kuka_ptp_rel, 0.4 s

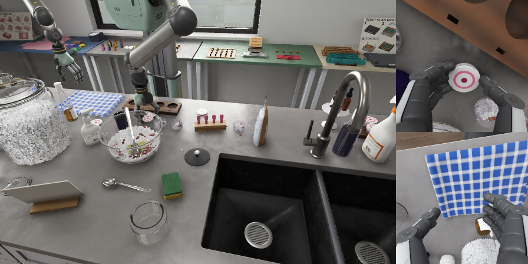R joints 100 52 -118 127 -69 -8 60, 398 -242 1057, 0 0 -100, -22 98 0, 78, tips 0 -50 145, 23 46 147, 0 46 147, -23 47 147. L joints 83 44 -125 117 -56 -22 109, 369 228 928, 0 1 -100, -66 75 1, 53, tips 0 40 145, 23 -20 146, 0 -31 146, -23 -24 147. Torso joints 930. Base. Camera 1113 936 1597, -69 -38 -62, -47 88 -3

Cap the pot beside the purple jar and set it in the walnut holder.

R: GRIP(78.4)
L: PTP_REL {A1 0.76, A2 0.41, A3 0.30, A4 0.91, A5 -0.86, A6 0.33, A7 0.58}
L: GRIP(37.7)
